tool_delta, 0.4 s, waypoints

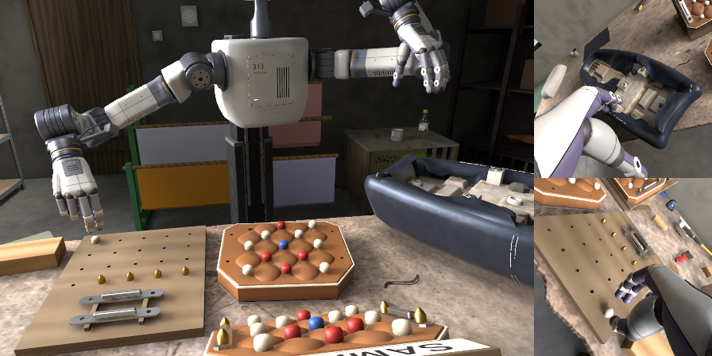R -380 367 713, 0 100 0, 53 0 -85, 27, tips 15 26 125, 24 68 125, 6 68 125, -10 40 66, -22 39 59. L 344 126 912, 0 100 0, -38 0 92, 96, tips 15 12 123, 21 -106 124, 4 -106 125, -13 -107 122, -28 -104 102. Base. Camera 436, -1 36 93, 100 2 0

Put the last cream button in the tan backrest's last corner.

R500500535500500501499t500500500i500500500m500501500r500501499l500500500 L500500500 B500500500
